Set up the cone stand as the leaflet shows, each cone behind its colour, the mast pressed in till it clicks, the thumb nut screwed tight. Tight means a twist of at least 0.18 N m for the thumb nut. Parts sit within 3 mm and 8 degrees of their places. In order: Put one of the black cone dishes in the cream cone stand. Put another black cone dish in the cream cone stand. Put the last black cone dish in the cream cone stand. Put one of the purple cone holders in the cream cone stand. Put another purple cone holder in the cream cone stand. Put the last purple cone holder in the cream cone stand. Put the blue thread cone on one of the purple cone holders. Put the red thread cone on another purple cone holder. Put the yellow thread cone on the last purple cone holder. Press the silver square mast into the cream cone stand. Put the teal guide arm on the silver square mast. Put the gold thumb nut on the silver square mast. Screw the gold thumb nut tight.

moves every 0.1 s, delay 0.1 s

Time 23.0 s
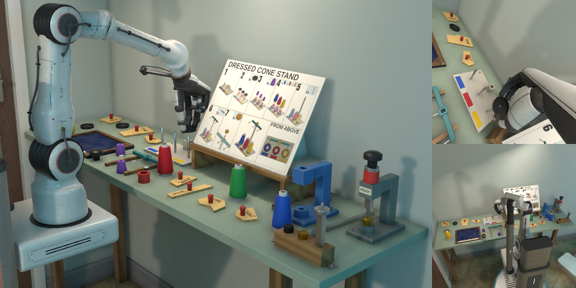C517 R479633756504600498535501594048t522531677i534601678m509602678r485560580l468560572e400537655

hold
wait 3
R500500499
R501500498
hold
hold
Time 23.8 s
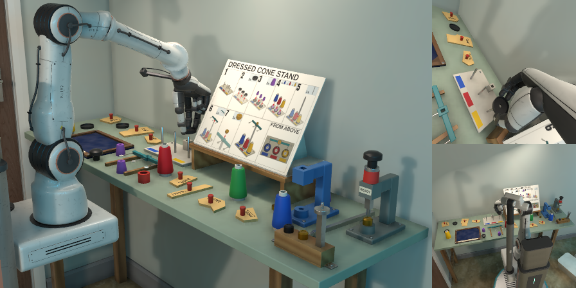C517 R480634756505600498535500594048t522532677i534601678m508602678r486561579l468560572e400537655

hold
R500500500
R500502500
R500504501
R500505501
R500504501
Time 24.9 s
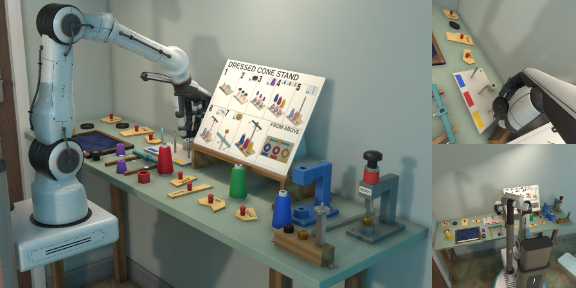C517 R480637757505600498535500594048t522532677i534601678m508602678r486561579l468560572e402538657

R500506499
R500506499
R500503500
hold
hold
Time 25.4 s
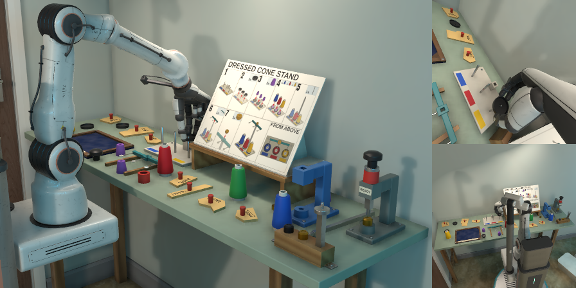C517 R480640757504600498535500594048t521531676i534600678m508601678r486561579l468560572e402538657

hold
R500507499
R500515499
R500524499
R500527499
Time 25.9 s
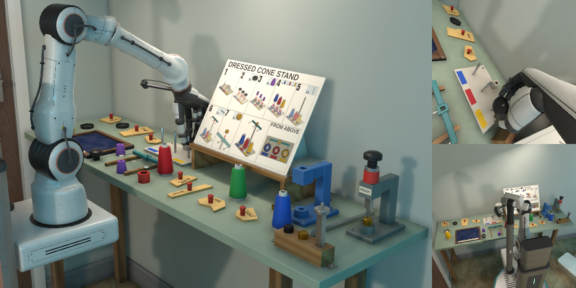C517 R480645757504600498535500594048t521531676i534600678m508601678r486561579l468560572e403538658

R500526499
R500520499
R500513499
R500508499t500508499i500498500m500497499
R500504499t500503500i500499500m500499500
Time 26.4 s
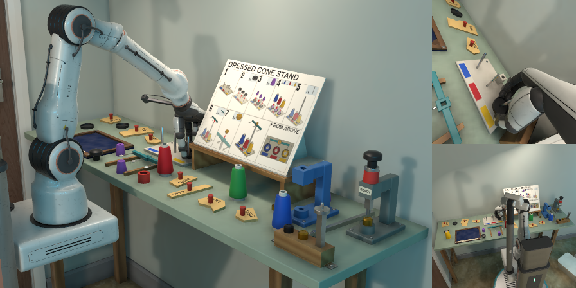C517 R480656757504600498535500594048t521531676i534600678m508601678r486561579l468560572e408539662

Rt500499500i500501500m500501500
Rt500499500i500501500m500501500
Rt500498500i500502500m500502500
Rt500498500i500503500m500502500
Rt500496500i500504500m500504500
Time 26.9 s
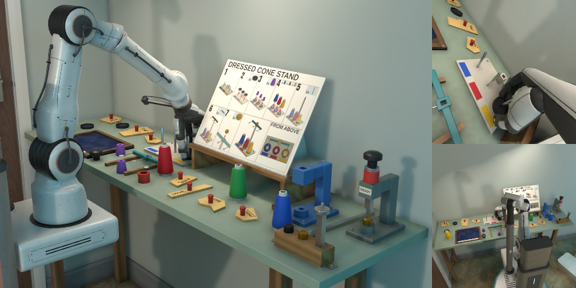C517 R480657757505600498535500594053t521529677i534603678m508604678r486561579l468560572e408539663

Rt500497500i500504500r500500504l501497503
Rr500498505l500498504
Rr500497510l501497508
Rm501500500r500499506l501499505
Rr500500505
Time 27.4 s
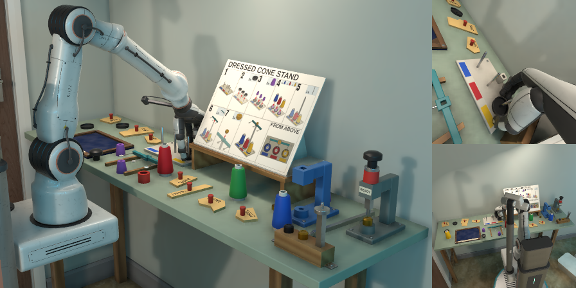C517 R480657757505600498535500594060t521526677i534607678m508607678r486558588l469556580e408539663

Rr500500503l501500502
Rr500500503l500500502
Rr500500503l500500502
R500498499r500499502l500500502
R500491499r500499502l501500502
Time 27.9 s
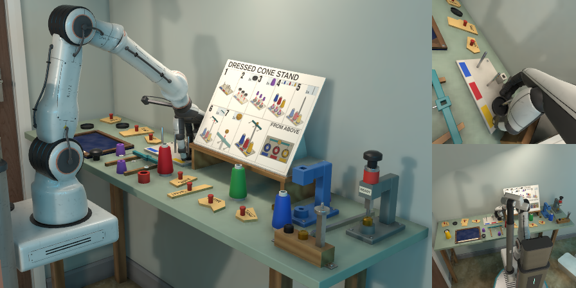C517 R480657757505600498535500594060t521526677i534607678m509607678r486558592l469556582e408539663

R499481501500499499500t500498500i500503500m500503500
R494471507499496496500t500496500i500504500m500504500l501499501
R488466516498493491500
R481465526497490485500
R474465535496486481500
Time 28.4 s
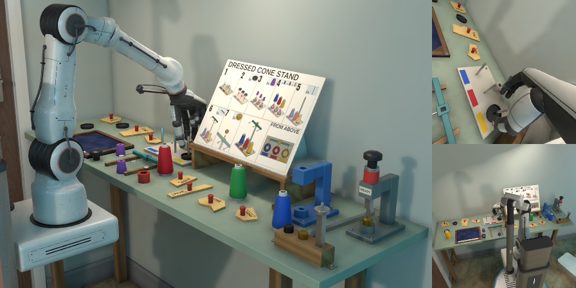C517 R477644762514599497528499596067t521522677i534610678m509611678r486557594l470555584e403538659

R470471541496486481500
R468478543497489483500
R466485546498492487500
R466492547499494490500
R465498548499496493500
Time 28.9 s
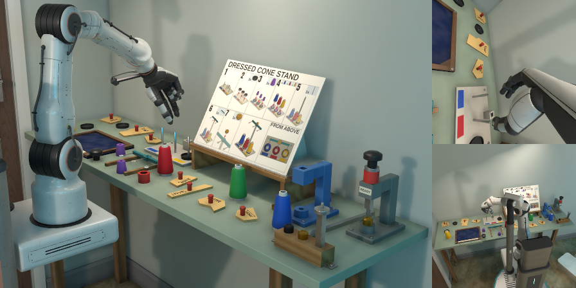C517 R461631785544590497508500600067t521522677i534611678m509611678r486557594l470555584e399538661

R465502548500498495500
R465505548501500497500
R466508548501501498500
R465509548501501499500
R465509547501501499500
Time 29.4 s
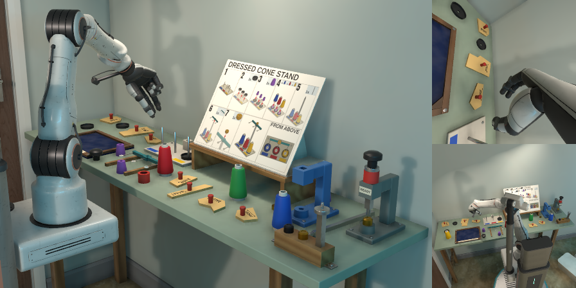C517 R442633812551586496507501600067t521522677i534611678m509611678r486557594l470555584e399543681

R466509547501501500500
R466510548501502500500
R467510549502502502500
R468509547502502505500
R472508546503503509500
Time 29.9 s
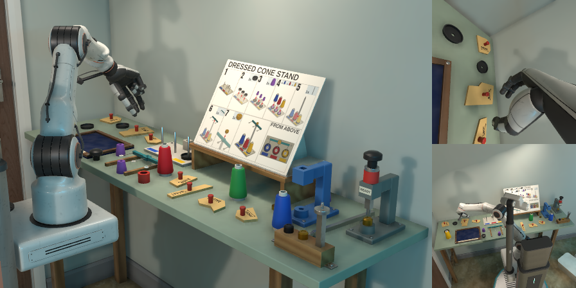C517 R421639841548588493512501599067t521522677i534611678m509611678r486557594l470555584e393561710

R475508544504504511500
R480507541505504517500
R484507537506505523500
R491509533506505525500
R494515527506505523500
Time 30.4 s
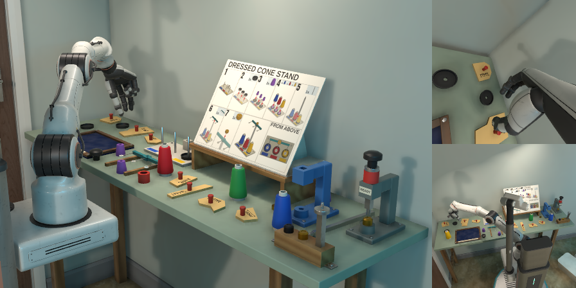C517 R409644861520598495520500598067t521522677i534611678m509611678r486557594l470555584e393580725

R497518518505504517500
R499518509503502509500
R501513503
R502506500502500501500
hold
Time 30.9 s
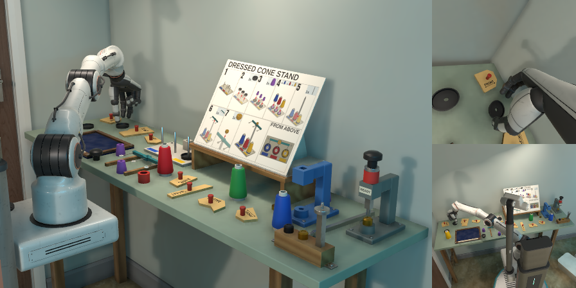C517 R406654868500600499524501597067t521522677i534611678m509611678r486557594l470555584e398594732

hold
hold
hold
hold
R501498497
hold
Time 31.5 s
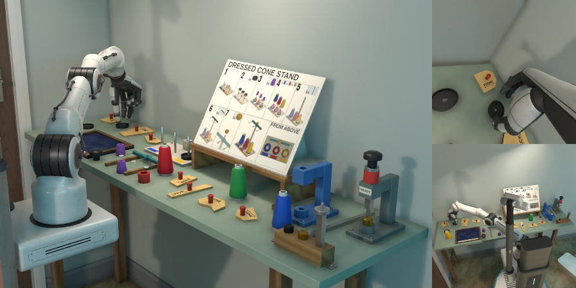C517 R406654868500600500524500597067t521522677i534611678m509611678r486557594l470555584e398592731

hold
R500498499
hold
hold
R499500498
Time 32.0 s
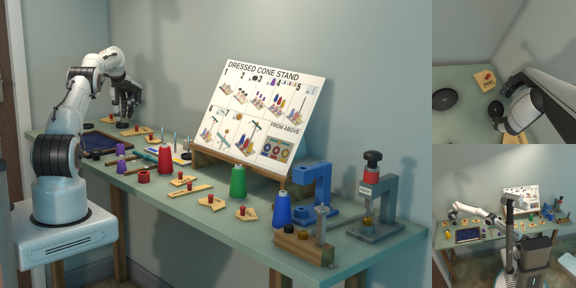C517 R406654868500600500524500597067t521522677i534611678m509611678r486557594l470555584e398592731

R499503497
R499504497
R499504497
R499504498
R499505498
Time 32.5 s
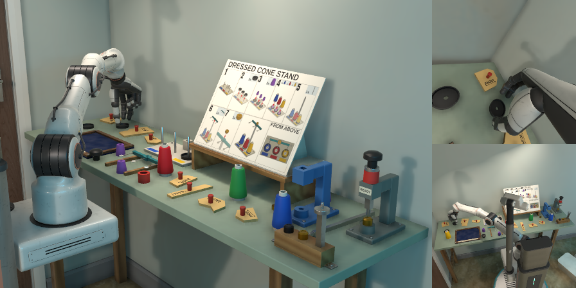C517 R406656868500600500524500597067t521522677i534611678m509611678r486557594l470555584e398590730

R500505498
R500504498
R500504499
R500504499
R500505498
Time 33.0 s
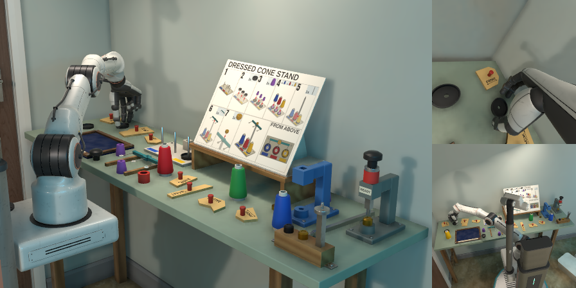C517 R406659868500600500524500597067t521522677i534611678m509611678r486557594l470555584e398591731

R500504498
R500504498
R500498498
hold
hold
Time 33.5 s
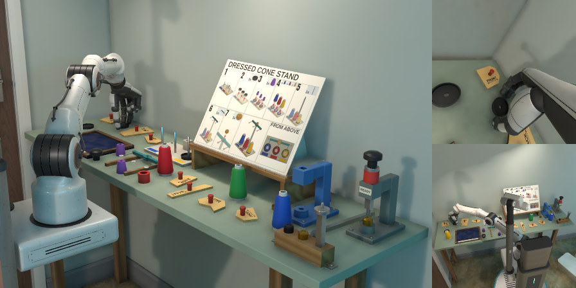C517 R406660867500600500524500597068t521522677i534611678m509611678r486557594l470555584e398590730

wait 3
R499499499t500506500i500495500m500495500
Rt500512500i500489500m500489500
Rt500513500i500488500m500488500
Rt500501500i500498500m500498500
Rt500502499i499500499m500500499r500500499l500500499
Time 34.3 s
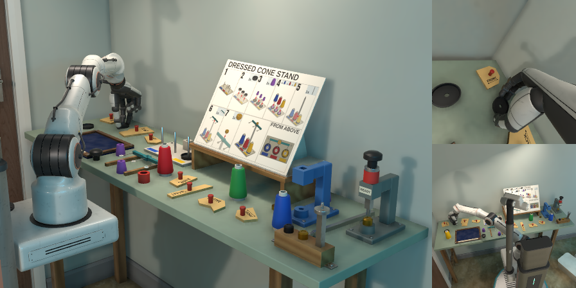C517 R406660868500600500524500597050t521530677i534602678m509602679r486557594l470555584e398590730

R500500498t501507498i499499499m500498498r500500496l500501497
R500501498t501509498i499497499m500496498l501501496
R500502499i499496500r500500496l501501496
R500503499t500508499i499495499m500495499r500500496l501501496
Ri500495500r500500496
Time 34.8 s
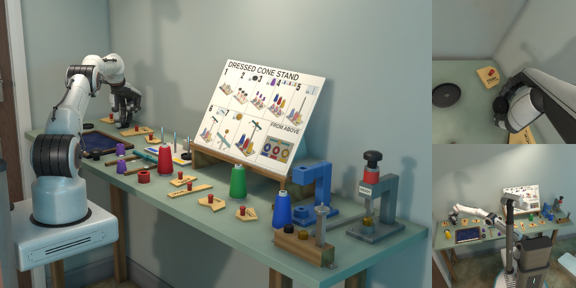C517 R406660868500600501524499597050t522531676i533602678m509602677r486557589l470556580e398590730

R500504498i500496500r500501496l500501497
Rr500501496l500501497
hold
Rr500501496l500501497
hold
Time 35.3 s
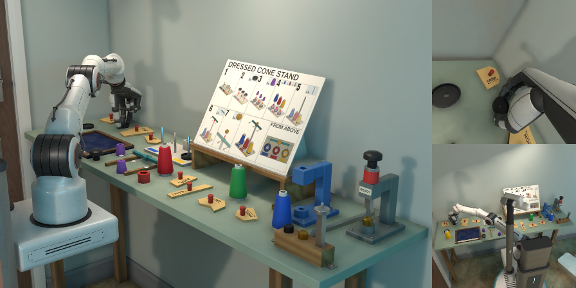C517 R406660868500600501525499597049t522531676i534601678m509602677r486558583l470558575e398590730

hold
R500492498r499502498l500501499
R500484495499500501500
R501476486501499506500
R502474475503498511500
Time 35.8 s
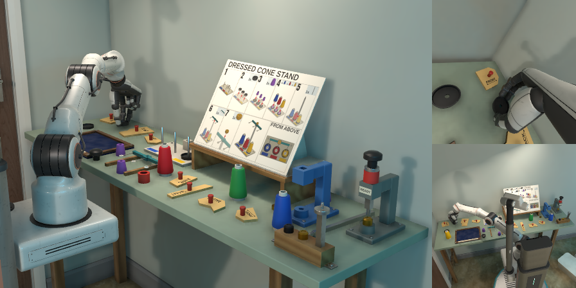C517 R405655865496600500524501597049t521531676i534602678m509602677r486560580l469560572e399586728

R505473467504498516500
R504476461504498520500
R509478455504497521500
R516478449504497519500
R524477445503497516500
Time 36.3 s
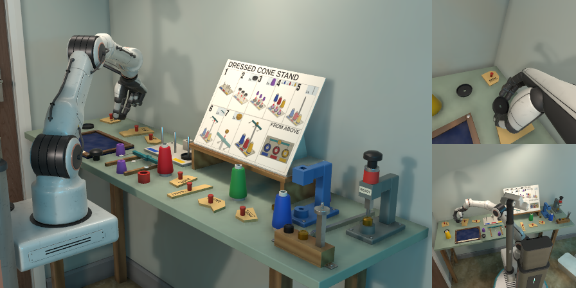C517 R407644847468594507520500598049t521531676i534602678m509602677r486560580l469560572e405565713

R530478445501497512500
R534481448500496508500
R537483450500496505500
R539484450499497503500
R541485450499497501500
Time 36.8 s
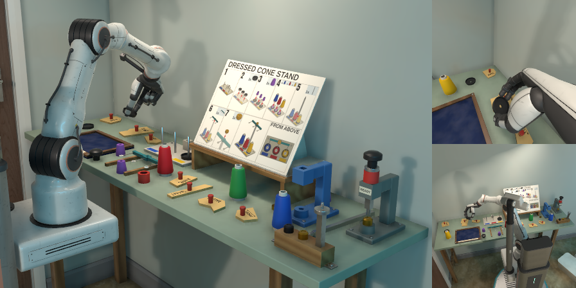C517 R424634820453588509515498599049t521531676i534602678m509602677r486560580l469560572e413551693

R541486451499496499500
R542487452498496497500
R541488453498496494500t500509499m499497500r500501499
R542489451498495491500
R539491453498493487500
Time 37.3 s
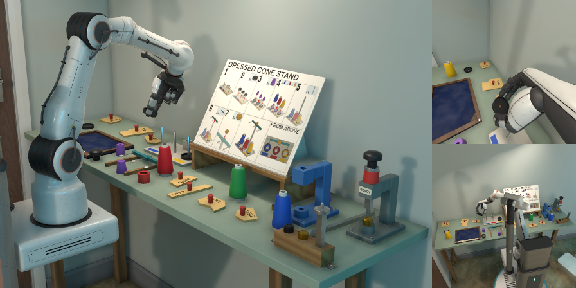C517 R447628795458591506510498599049t521531676i534602678m509602678r486560579l469560572e415545679

R537496455498491480500t500510499i500494499m500494499
R531501460498491477500
R526506466498492476500
R518511476499493481500
R509516487499496489500
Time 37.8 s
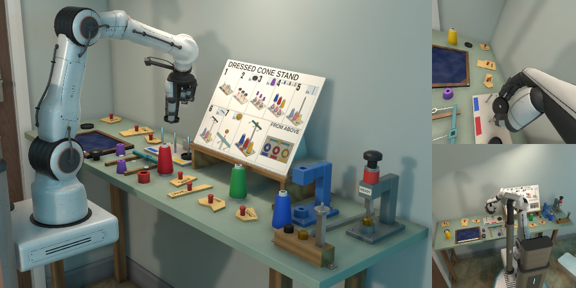C517 R466630773495600502495498600049t521531677i534601678m509601678r486561579l469560572e409540666

R504516495499498495500
R501509498
hold
hold
hold
hold
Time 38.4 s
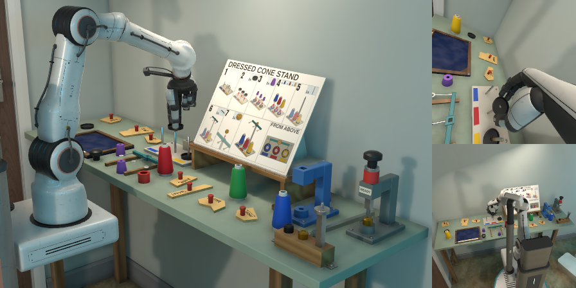C517 R467635772500600501493499600049t521531677i534601678m509601678r486561579l469560572e409540666

hold
R499499500
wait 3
R499500498
R499503498
R500504498
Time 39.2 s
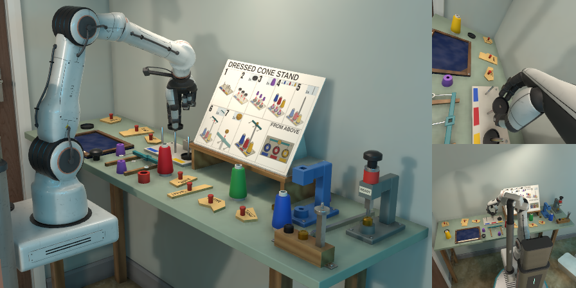C517 R467635772500600501493499600049t521531677i534601678m509601678r486561579l469560572e409540666

R501505497
R501504497t501511498i499495499
R500504498
R500504499500501500500
R500505499
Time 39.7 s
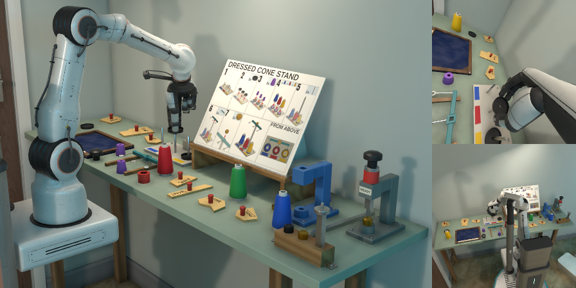C517 R467638772500600501493499600049t521531677i534601678m509601678r486561579l469560572e410540666

R500506499
R500505499
R500503499
R500502499
hold
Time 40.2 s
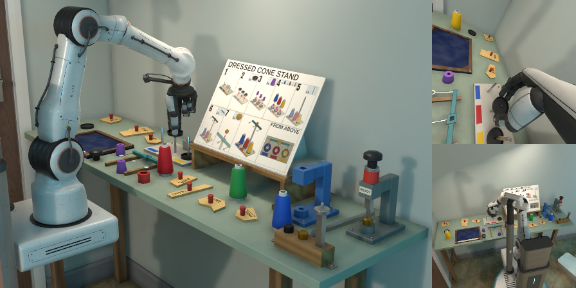C517 R467640772499600500494499600048t521531677i534601678m509601678r486561579l469560572e410540667

hold
hold
R500506499
R500515499
R500524499
R500527499
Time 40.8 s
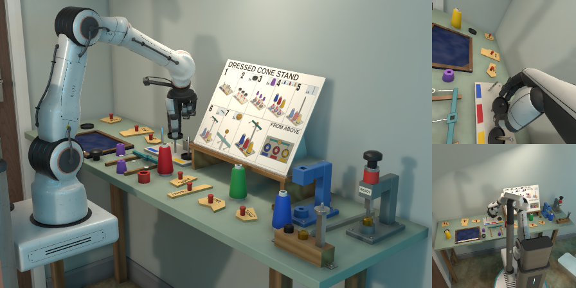C517 R467644772499600500494500600048t521531677i534601678m509601678r486561579l469560572e411541668

R500525499
R500519499
R500513499
R499508499t500508498i499496499m500497499
R500504499t500503500i500499500m500499500
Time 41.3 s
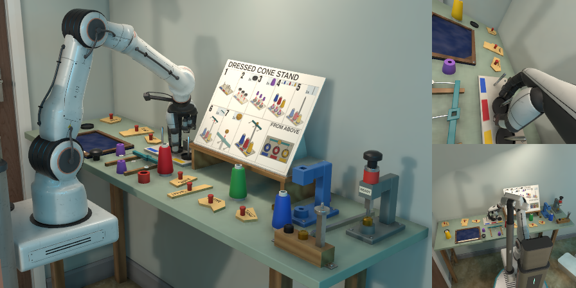C517 R467656772499600500494500600048t521531677i534601678m509601678r486561579l469560572e415542672

Rt500499500i500501500m500501500
Rt500499500i500501500m500501500
Rt500498500i500502500m500502500
Rt500498500i500502500m500503500
Rt500495500i500505500m500505500r500499502l500499502
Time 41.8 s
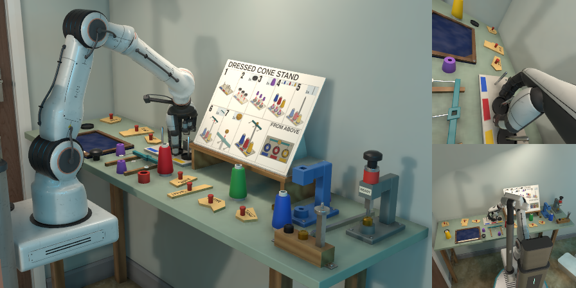C517 R467657772500600500494500600053t521529677i534603678m509603678r486561579l469560572e415542672

R499499499t500497500i500504500r500496504l500500504
Rr500498509l500498505
Rr500499506l501497508
Rr500500504
Rr500500503l501500503
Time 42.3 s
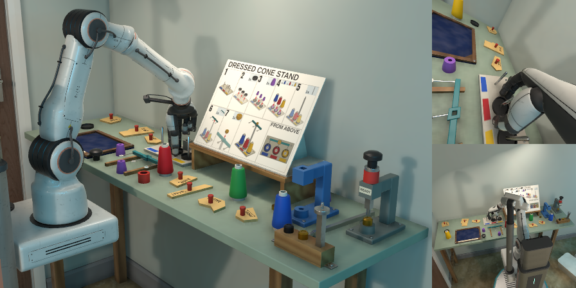C517 R467657772500600500494500600061t521525677i534607678m509608678r486558587l469557578e415542672

Rr500500503l501500502
Rr500500503l501500502
Rr500500503
R500498499r500500503l500499502
R500490499
